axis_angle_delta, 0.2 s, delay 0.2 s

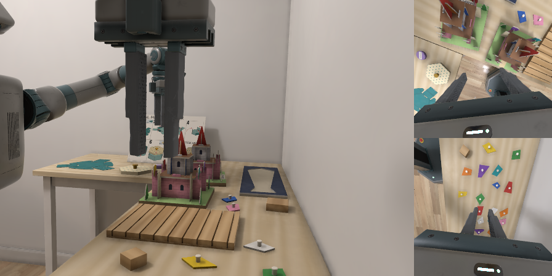R 561 -457 289, 0 0 -100, 96 -27 0, 30. L 492 425 258, 0 0 -100, 31 -95 0, 99. Base. Camera 600 -832 340, 6 99 -11, 100 -6 3

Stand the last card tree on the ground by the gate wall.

done
